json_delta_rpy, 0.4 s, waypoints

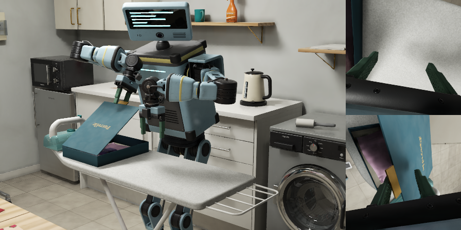R 355 0 1105, 48 1 -88, 88 1 48, 46. L 408 263 1013, 0 1 -100, -1 100 1, 99. Base. Camera 1825 1673 1516, -72 -66 -21, -67 74 -1

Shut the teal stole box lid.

{"right": {"position": {"x": -35.3, "y": -0.5, "z": -89.7}, "rotation": {"roll": -0.4, "pitch": 2.4, "yaw": -0.1}, "grip": 0.60}, "base": {"forward": 0.0, "left": 0.2, "turn_left": 0.0}}
